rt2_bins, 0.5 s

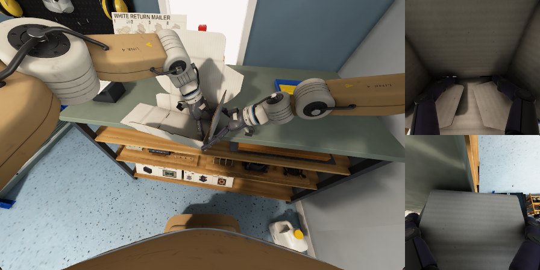R 444 -26 47, 25 76 -60, -95 30 -1, 126, tips 0 -99 128, 0 99 131. L 448 -32 24, -14 -39 -91, 94 -33 0, 72, tips 0 46 146, 0 -42 146. Base. Head 0 52. Camera 106 -1 430, 62 0 -79, 0 -100 0

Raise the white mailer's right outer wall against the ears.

0 127 125 130 128 128 128 31 128 148 138 128 93 141 128 128 128 128 128 128 84 128 128 128 128 124 128 128 128 128 128 128
